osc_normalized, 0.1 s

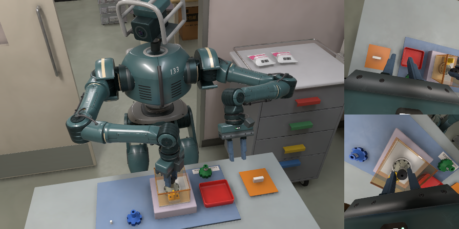R 468 -19 112, -1 0 -100, -75 66 1, 30. L 469 217 179, 47 0 -88, 0 -100 0, 32. Base. Camera 1170 -105 927, -79 11 -60, 17 99 -3

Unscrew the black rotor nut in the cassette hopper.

[0.003, -0.002, 0.000, 0.003, 0.007, 0.017, 0.29, 0.000, 0.000, 0.000, 0.000, 0.000, 0.000, 0.42, 0.000, 0.000, 0.000]
